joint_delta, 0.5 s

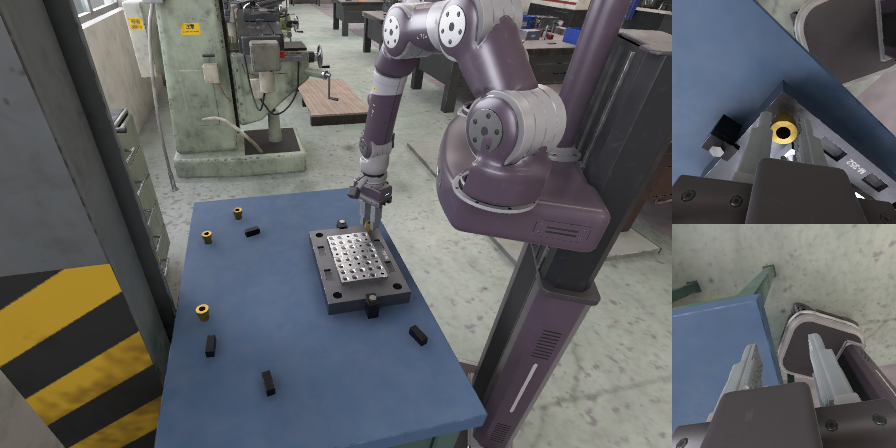R joints 29 19 74 70 -1 17 33, 341 -349 88, 0 0 -100, -88 -47 0, 48. L joints -48 43 45 80 0 13 -74, 299 -75 60, -1 1 -100, -85 52 2, 25. Torso joints 831. Base. Camera 165 767 649, 22 -79 -58, -96 -28 2

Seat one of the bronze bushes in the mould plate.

R500500500500500500501500 L502515508492514473484475 B500500500
